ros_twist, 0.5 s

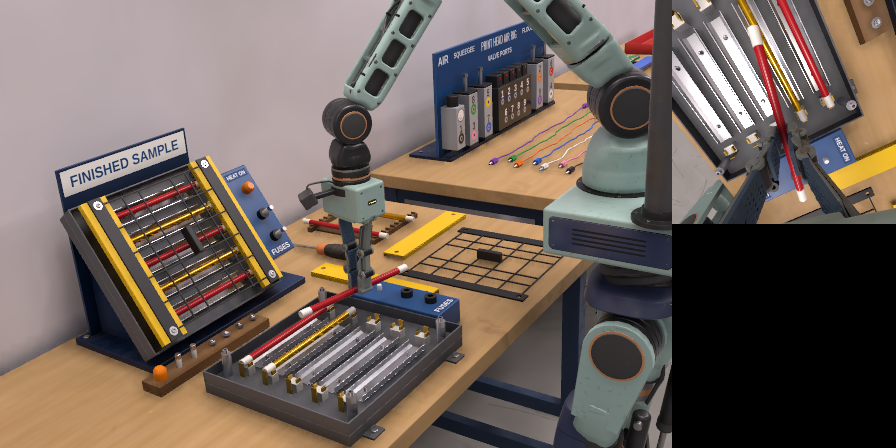R 361 328 116, 0 0 -100, 98 -22 0, 11. Base. Camera -433 1346 714, 59 -72 -36, -79 -61 -8

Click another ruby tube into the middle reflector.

twist: {linear: {x: -0.036, y: 0.168, z: -0.063}, angular: {x: 0.00, y: 0.00, z: 0.43}}
gripper: {position: 0.000}
cmd_vel: {linear: {x: 0.000, y: 0.000}, angular: {z: 0.000}}
